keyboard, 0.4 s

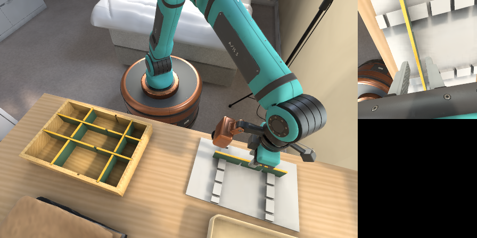R 245 532 208, 0 100 0, -30 0 -95, 29. Camera 616, 3 84 55, 100 -3 0

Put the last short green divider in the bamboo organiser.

> f27 s1
